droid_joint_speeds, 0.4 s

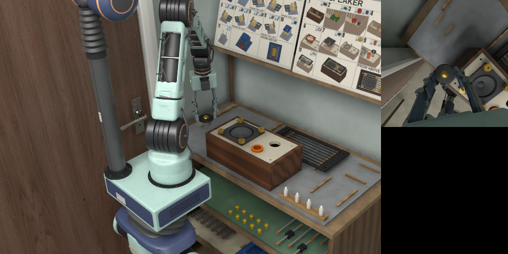R joints -30 23 5 111 -3 45 -22, 402 252 171, 1 1 -100, 85 -53 0, 55. Torso joints 379. Base. Camera -675 -999 1090, 54 67 -51, 75 -65 -7

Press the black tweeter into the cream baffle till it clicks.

[0.29, -0.20, -0.22, 0.12, 0.11, 0.08, 0.15, 0.67, 0.000, 0.000, 0.000, 0.000]
